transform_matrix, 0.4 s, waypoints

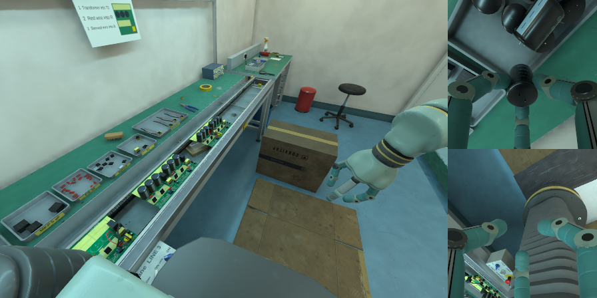R 431 -156 285, 1 22 -97, -90 -42 -11, 42, tips 0 -29 147, 25 15 147, -25 14 146. L -37 834 175, -1 6 -100, -92 40 3, 29, tips 0 22 146, 20 -12 146, -20 -12 146. Base. Head 22 42. Camera 57 34 673, 71 28 -65, 38 -93 1
right matrix: 0.432 -0.902 0.015 0.431 -0.881 -0.418 0.223 -0.156 -0.195 -0.109 -0.975 0.285; gripper: 0.042; thumb: 0.000 -0.029 0.147; index: 0.025 0.015 0.147; middle: -0.025 0.014 0.146
left matrix: -0.398 -0.917 -0.008 -0.037 -0.916 0.397 0.061 0.834 -0.053 0.032 -0.998 0.175; gripper: 0.029; thumb: 0.000 0.022 0.146; index: 0.020 -0.012 0.146; middle: -0.020 -0.012 0.146
base: 0.000 0.000 0.000
head: 0.385 0.734

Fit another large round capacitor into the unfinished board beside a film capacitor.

right matrix: 0.296 -0.955 0.017 0.438 -0.890 -0.270 0.368 -0.148 -0.347 -0.124 -0.930 0.290; middle: -0.025 0.015 0.147
left matrix: -0.406 -0.914 -0.008 -0.009 -0.913 0.405 0.055 0.795 -0.047 0.030 -0.998 0.222; gripper: 0.015; thumb: 0.000 0.006 0.139; index: 0.001 -0.001 0.136; middle: -0.001 0.000 0.136
head: 0.384 0.734
